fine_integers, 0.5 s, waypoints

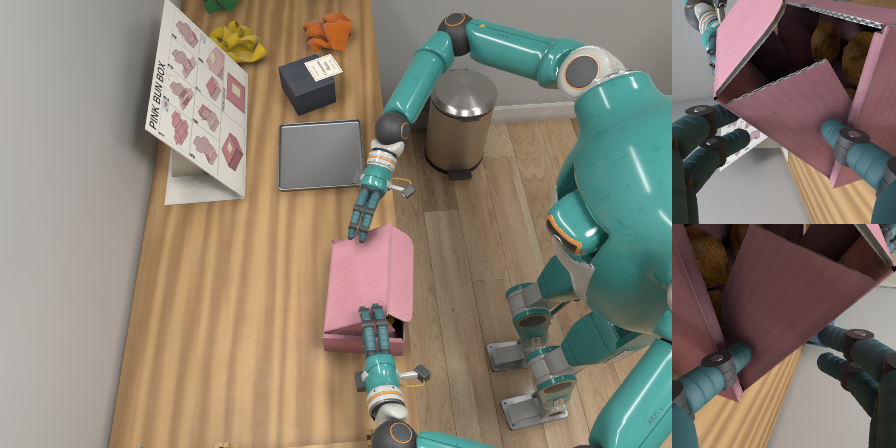R 538 -79 116, 44 82 -36, 9 36 93, 49, tips 0 -33 145, 12 33 146, -12 33 147. L 554 119 125, 0 -96 -29, 11 29 -95, 56, tips 0 37 145, 12 -38 146, -12 -33 146. Base. Camera 622 530 1115, -4 -54 -84, -99 15 -5
53833,-7887,11556,4745,23063,15372,4897,0,-3335,14501,1151,3260,14645,-1152,3283,14658,55394,11867,12548,1391,24656,-18291,5561,0,3698,14541,1151,-3823,14631,-1152,-3324,14646,0,0,0

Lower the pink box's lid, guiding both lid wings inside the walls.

54012,-7994,10489,4758,23115,15336,6740,0,-5183,14553,1152,3285,14646,-1151,3330,14619,55363,11868,11518,1738,24540,-18238,6803,0,4298,14541,1151,-4523,14631,-1151,-4074,14637,-8,-3,1
